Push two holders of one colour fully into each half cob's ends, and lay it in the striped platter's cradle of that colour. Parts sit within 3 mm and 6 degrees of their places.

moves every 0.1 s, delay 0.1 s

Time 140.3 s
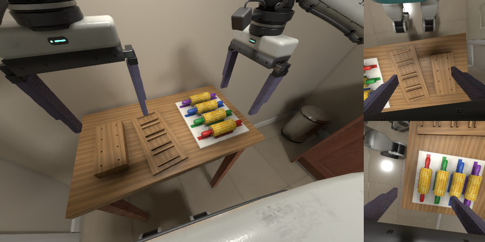C548 R542562330500600500463500593128e607522302 L461552298500600500407500463128e404480250 E484549

done
